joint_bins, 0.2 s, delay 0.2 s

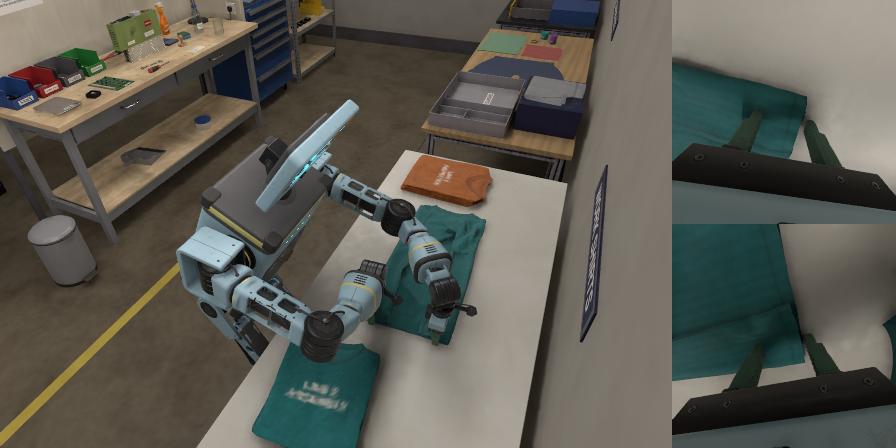R joints 109 11 -101 104 -101 74 90, 401 34 820, 1 10 -100, 8 -99 -9, 56. L joints 104 4 -87 53 76 -87 -128, 610 46 819, 0 7 -100, 4 -100 -7, 59. Torso joints 405. Base. Camera 758 -874 2013, -36 68 -64, 89 44 -3

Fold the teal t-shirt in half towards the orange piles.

127 128 127 128 127 127 128 130 127 128 128 127 128 129 128 136 128 128 128 128
